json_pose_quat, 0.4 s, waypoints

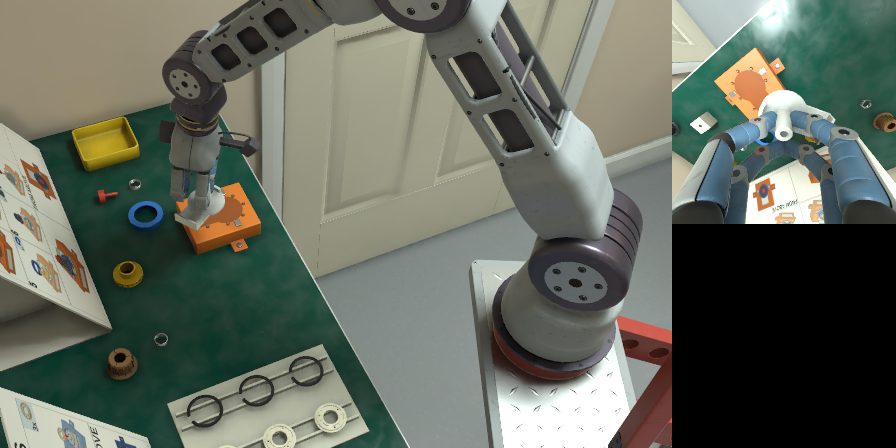R 816 -208 140, 9 -1 -100, 11 99 0, 10, tips 18 -13 146, 18 13 146, -18 5 143, -18 -6 143. Camera 659 692 1165, -5 -64 -77, -100 0 6
{"arm": {"position": [0.816, -0.208, 0.140], "rotation": [0.047, 0.055, 0.997, 0.000], "gripper": 0.010, "thumb": [0.018, -0.013, 0.146], "index": [0.018, 0.013, 0.146], "middle": [-0.018, 0.005, 0.143], "ring": [-0.018, -0.006, 0.143]}}

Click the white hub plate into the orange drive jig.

{"arm": {"position": [0.794, -0.267, 0.092], "rotation": [0.044, 0.322, 0.945, -0.014], "gripper": 0.000, "thumb": [0.018, 0.000, 0.141], "index": [0.018, -0.006, 0.138], "middle": [-0.018, -0.005, 0.138], "ring": [-0.018, 0.004, 0.139]}}
